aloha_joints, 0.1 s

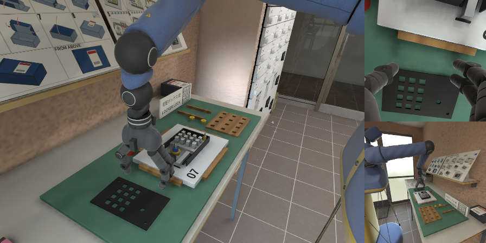R joints 103 9 -118 109 -67 5 -2, 633 49 52, 0 -10 -100, -99 -15 2, 100, tips 0 -62 177, 15 61 178, -15 61 178. Torso joints 714. Base. Camera 290 493 522, 41 -79 -46, -87 -49 6
[1.805, 0.162, -2.064, 1.907, -1.168, 0.087, -0.028, 0.66, 0.000, -0.062, 0.177, 0.015, 0.061, 0.178, -0.015, 0.061, 0.178, 0.714, 0.000, 0.000, 0.000]

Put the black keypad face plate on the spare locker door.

[1.798, 0.162, -2.066, 1.907, -1.165, 0.079, -0.027, 0.66, 0.000, -0.062, 0.177, 0.015, 0.061, 0.178, -0.015, 0.061, 0.178, 0.714, 0.000, 0.000, 0.000]
